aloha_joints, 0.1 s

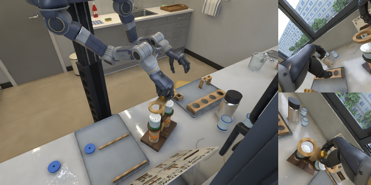R joints -50 49 53 81 -30 -75 -15, 591 -44 308, 0 1 -100, 99 15 0, 22, tips 15 27 124, 25 64 126, 6 65 125, -10 41 57, -22 41 52. L joints 69 19 -79 111 3 -53 19, 542 201 311, 42 -1 -91, -91 2 -42, 72, tips 15 -3 125, 24 -90 125, 6 -90 125, -10 -40 66, -22 -39 59. Torso joints 780. Base. Camera 872 -546 800, -51 58 -64, 76 65 -1
[1.210, 0.338, -1.379, 1.936, 0.045, -0.933, 0.331, 0.75, 0.015, -0.003, 0.125, 0.024, -0.090, 0.125, 0.006, -0.090, 0.125, -0.010, -0.040, 0.066, -0.022, -0.039, 0.059, -0.877, 0.858, 0.919, 1.422, -0.526, -1.315, -0.258, 0.23, 0.015, 0.027, 0.124, 0.025, 0.064, 0.126, 0.006, 0.065, 0.125, -0.010, 0.041, 0.057, -0.022, 0.041, 0.052, 0.780, 0.000, 0.000, 0.000]

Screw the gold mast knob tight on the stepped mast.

[1.208, 0.338, -1.378, 1.935, 0.044, -0.933, 0.332, 0.76, 0.015, -0.002, 0.125, 0.024, -0.091, 0.125, 0.006, -0.090, 0.125, -0.010, -0.040, 0.066, -0.022, -0.039, 0.059, -0.953, 0.900, 0.896, 1.333, -0.911, -1.299, 0.328, 0.08, 0.018, 0.042, 0.120, 0.023, 0.055, 0.123, 0.006, 0.058, 0.122, -0.011, 0.042, 0.056, -0.021, 0.041, 0.052, 0.780, 0.000, 0.000, 0.000]
